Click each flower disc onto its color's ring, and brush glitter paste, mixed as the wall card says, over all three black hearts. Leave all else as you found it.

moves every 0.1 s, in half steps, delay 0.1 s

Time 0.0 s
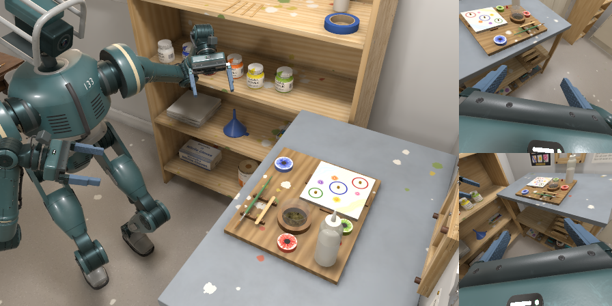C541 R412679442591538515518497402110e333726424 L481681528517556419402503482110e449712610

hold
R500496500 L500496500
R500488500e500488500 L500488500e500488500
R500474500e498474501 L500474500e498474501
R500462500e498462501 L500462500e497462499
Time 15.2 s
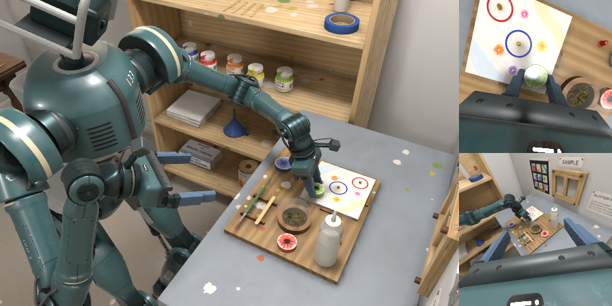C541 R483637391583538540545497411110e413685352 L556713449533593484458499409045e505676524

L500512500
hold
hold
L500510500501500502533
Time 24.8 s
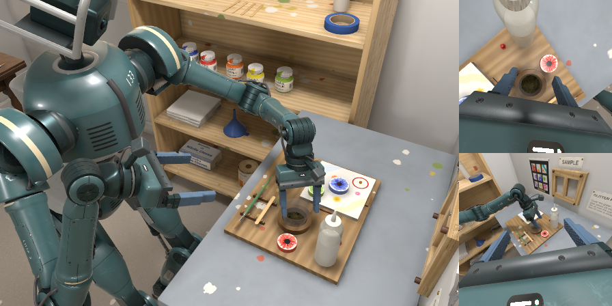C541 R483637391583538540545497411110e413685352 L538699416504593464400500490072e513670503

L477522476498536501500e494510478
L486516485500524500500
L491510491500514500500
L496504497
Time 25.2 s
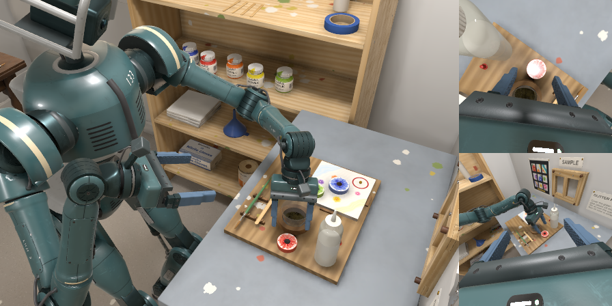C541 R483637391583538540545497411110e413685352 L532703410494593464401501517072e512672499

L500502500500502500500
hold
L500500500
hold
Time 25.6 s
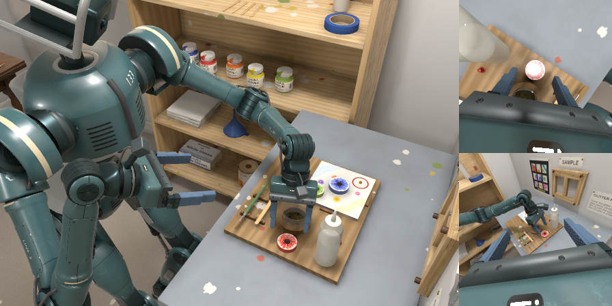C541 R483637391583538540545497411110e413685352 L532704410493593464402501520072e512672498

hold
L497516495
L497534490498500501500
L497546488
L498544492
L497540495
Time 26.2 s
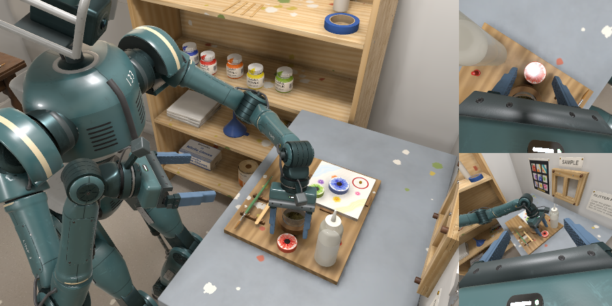C541 R483637391583538540545497411110e413685352 L531710408493593463402500520072e511674498

L499532498
L500518500
hold
hold
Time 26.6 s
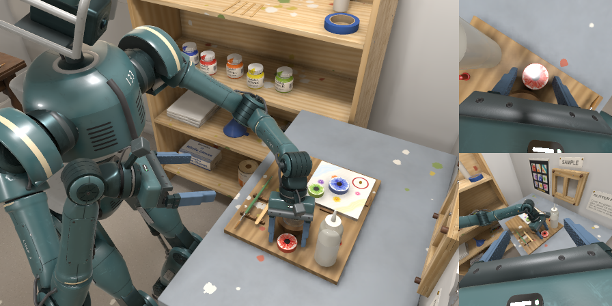C541 R483637391583538540545497411110e413685352 L531716408493593463402500520072e509676498

hold
L500500500500500500471
hold
hold
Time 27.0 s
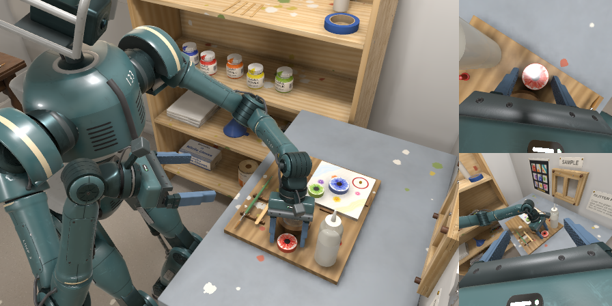C541 R483637391583538540545497411110e413685352 L531716408493593463402501520062e509676498

hold
hold
hold
L500486500
L501462502
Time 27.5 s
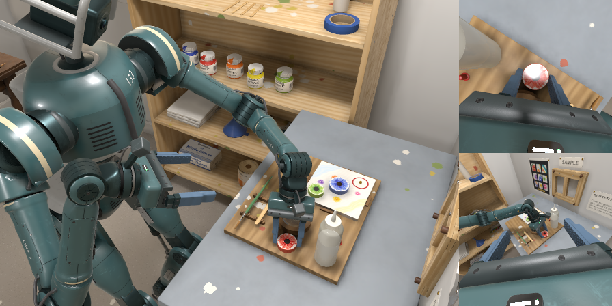C541 R483637391583538540545497411110e413685352 L531716408493593463402500520051e509676498

L503442501499492498500
L501436502500480500500
L503446505500466500500
L507458510500456500500
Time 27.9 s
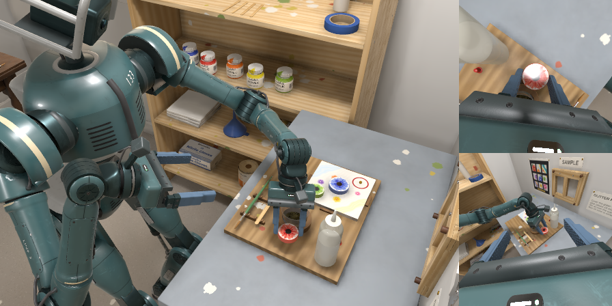C541 R483637391583538541545497411110e413685352 L531705408497593462401501510051e511673498

L515470522500452500500e497504512
L528478535500450500500
L544488554501450502500
L558494569501452502500
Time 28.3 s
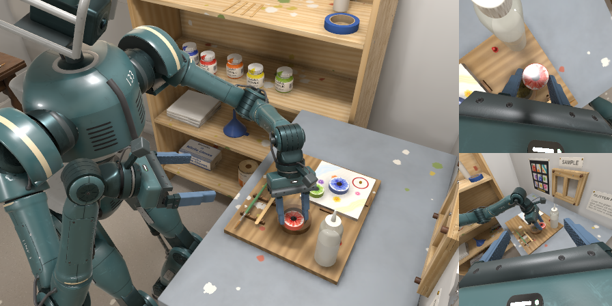C541 R483637391583538541545497411110e413685352 L536699414510592463403501475051e511673501

L568500580500454500500
L572500583500454500500
L570502584500454500500
L571500581500454500500
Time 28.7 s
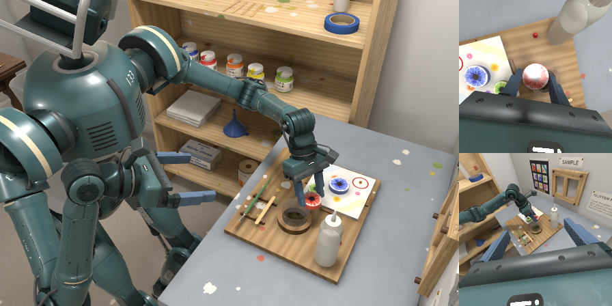C541 R483637391583538541545497411110e413685352 L550698430521593468417499444051e511672512

L571506581500452500500
L569510582500452500500
L569518582502450499500e494502523
L569526577502450499500
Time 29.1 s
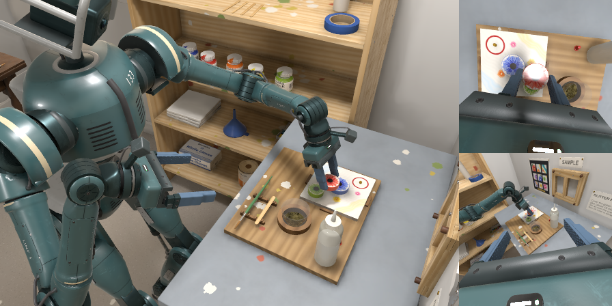C541 R483637391583538541545497411110e413685352 L565700447530592477441499419051e510670520

L561530566500456500500
L548524552500464500500
L531514536502476499500
L517508521502486499500
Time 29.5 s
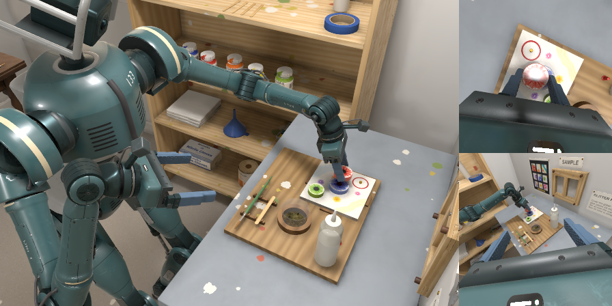C541 R483637391583538540545497411110e413685352 L577705460535593487467499405051e509671522

L509504509
L504502503500498500500
hold
hold
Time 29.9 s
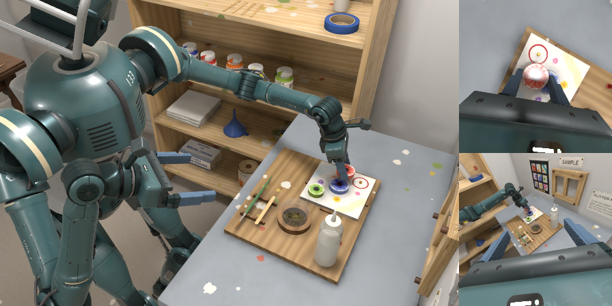C541 R483637391583538540545497411110e413685352 L579706462536593489472499404051e510670522

L500500500
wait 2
L516504497
L535510490
L550514484
L555516484
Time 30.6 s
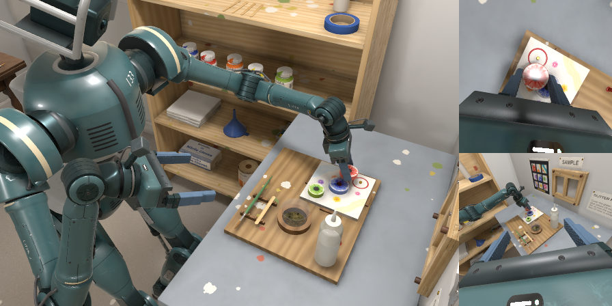C541 R483637391583538540545497411110e413685352 L582707461536593489471499404051e511670519

L539518490499500498500
L518520496
L504518500
L500516500
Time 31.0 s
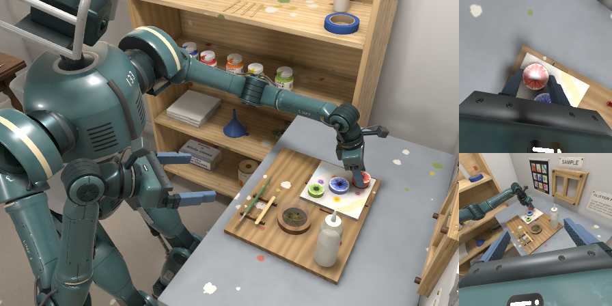C541 R483637391583538540545497411110e413685352 L590711458536593489471499404051e513669512

L500514500
L500514500
hold
hold
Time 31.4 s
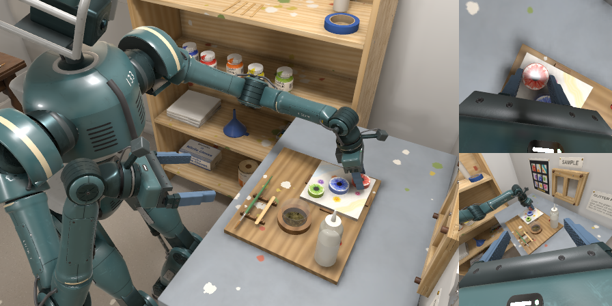C541 R483637391583538540545497411110e413685352 L590713458537592488471499404051e513670512

hold
L500510500501500502512
hold
L500508500
hold
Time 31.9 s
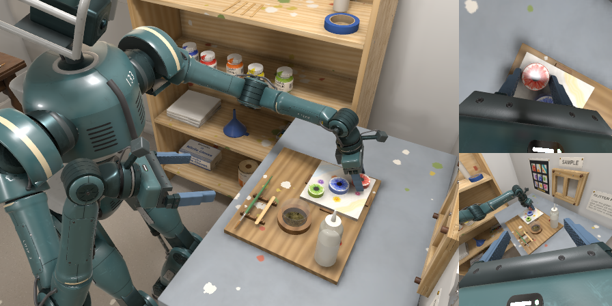C541 R483637391583538540545497411110e413685352 L590714458536593489471500404062e513670511

L501486502
L501460502
L500452500
L500472500
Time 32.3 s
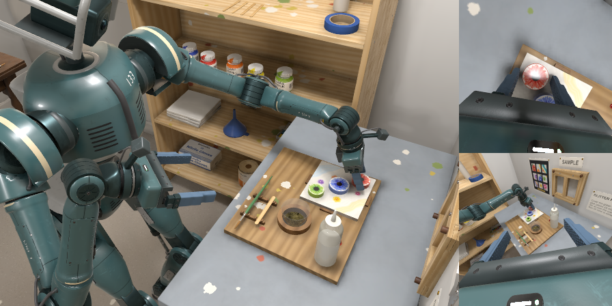C541 R483637391583538540545497411110e413685352 L591711458536593489471500404063e513669512

hold
hold
hold
L479500493500502500460
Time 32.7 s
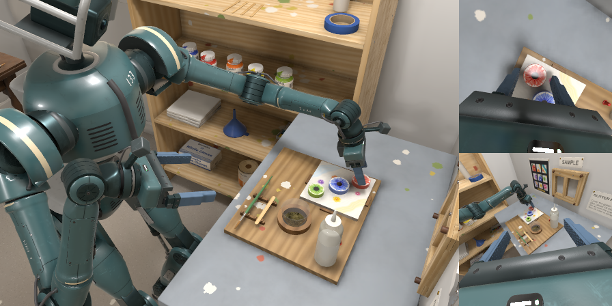C541 R483637391583538540545497411110e413685352 L591707459536593489472500404063e514667512

L455502486500506500460
L435502481501508502460
L422502478501508502460e480524523
L415502472499510503500
